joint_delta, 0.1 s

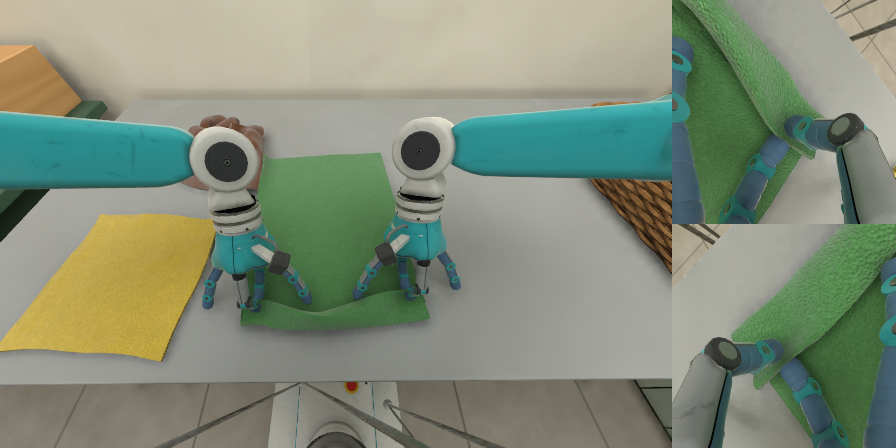R joints 45 22 -76 76 78 -86 54, 284 -113 28, -50 -2 -87, 86 11 -50, 2, tips 0 -10 122, 79 0 120, 0 5 120, -79 0 120. L joints 43 26 -78 83 79 -81 63, 267 120 27, -49 -4 -87, -87 -2 49, 1, tips 0 10 122, 76 0 122, 0 -5 119, -75 0 122. Torso joints 590. Base. Head 0 54. Camera 148 0 394, 58 0 -81, 0 -100 0

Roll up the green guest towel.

R488538494590432547560513t500494501i515500490m500511503r486500491 L492532490581423542563499t500499499i510500496m500497501r489500493 B500500500
